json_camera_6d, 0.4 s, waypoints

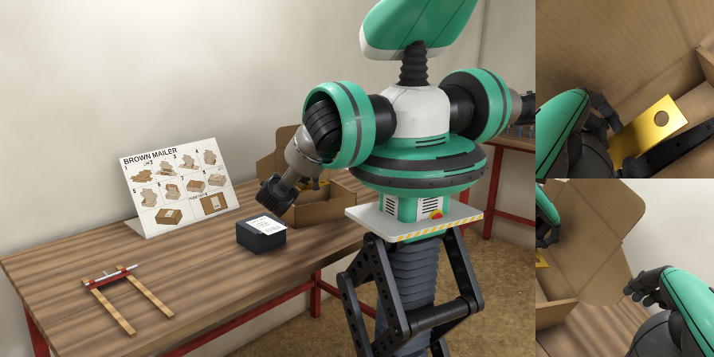R 374 -94 1730, -36 79 49, -82 -52 23, 86, tips 15 -4 124, 21 98 125, 4 97 125, -13 98 122, -28 99 105. L 148 37 1673, 3 94 33, 44 28 -85, 18, tips 18 -24 107, 17 -68 108, 6 -45 63, -10 -43 56, -22 -42 51. Base. Camera 1559, -3 -94 -34
{"right": {"position": [0.374, -0.094, 1.730], "rotation": [-0.437, 0.322, -0.840, -0.824, -0.518, 0.230], "gripper": 0.086, "thumb": [0.015, -0.004, 0.124], "index": [0.021, 0.098, 0.125], "middle": [0.004, 0.097, 0.125], "ring": [-0.013, 0.098, 0.122], "little": [-0.028, 0.099, 0.105]}, "left": {"position": [0.148, 0.037, 1.673], "rotation": [0.899, -0.171, 0.404, 0.438, 0.280, -0.855], "gripper": 0.018, "thumb": [0.018, -0.024, 0.107], "index": [0.017, -0.068, 0.108], "middle": [0.006, -0.045, 0.063], "ring": [-0.010, -0.043, 0.056], "little": [-0.022, -0.042, 0.051]}, "base": [0.000, 0.000, 0.000]}

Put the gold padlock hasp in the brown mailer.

{"right": {"position": [0.374, -0.094, 1.730], "rotation": [-0.435, 0.325, -0.839, -0.826, -0.516, 0.229], "gripper": 0.086, "thumb": [0.015, -0.003, 0.124], "index": [0.021, 0.098, 0.125], "middle": [0.005, 0.097, 0.125], "ring": [-0.013, 0.099, 0.122], "little": [-0.028, 0.098, 0.106]}, "left": {"position": [0.153, 0.105, 1.701], "rotation": [0.898, -0.176, 0.402, 0.437, 0.283, -0.853], "gripper": 0.003, "thumb": [0.017, -0.033, 0.103], "index": [0.019, -0.059, 0.104], "middle": [0.006, -0.044, 0.064], "ring": [-0.010, -0.042, 0.056], "little": [-0.021, -0.042, 0.051]}, "base": [0.000, 0.000, 0.000]}
